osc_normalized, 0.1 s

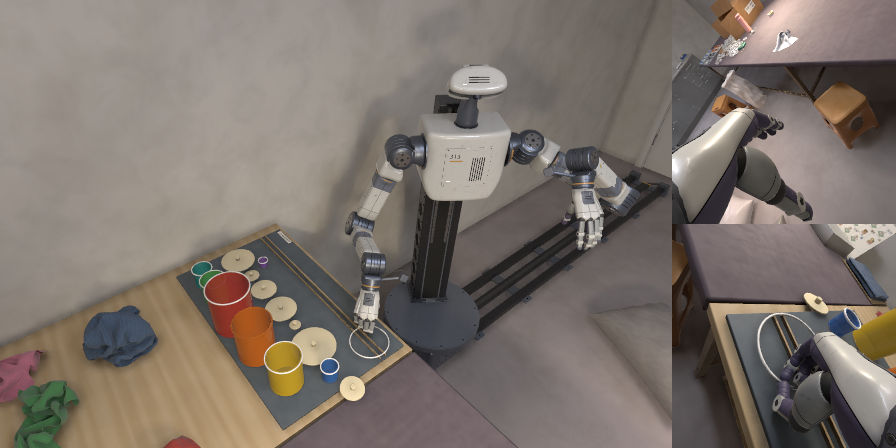R 497 -357 13, 0 0 -100, 97 -25 0, 0, tips 17 38 107, 19 52 108, 7 43 74, -10 40 66, -21 39 60. L 440 250 342, 0 0 -100, -100 0 0, 96, tips 15 12 123, 21 -106 124, 4 -106 125, -13 -107 122, -28 -104 102. Base. Camera 1499 -494 1253, -78 2 -62, 4 100 -2

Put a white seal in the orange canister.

[0.000, 0.000, 0.003, 0.000, 0.000, 0.000, 1.00, 0.003, 0.002, -0.008, 0.002, -0.008, -0.003, 0.000, 0.000, 0.000, 0.000, 0.000, 0.000, -0.001, 0.003, -0.006, 0.000, 0.000, 0.000, 0.000, 0.000, 0.000, -1.00, 0.000, 0.000, 0.000, 0.000, 0.000, 0.000, 0.000, 0.000, 0.000, 0.000, 0.000, 0.000, 0.000, 0.000, 0.000, 0.000, 0.000, 0.000]
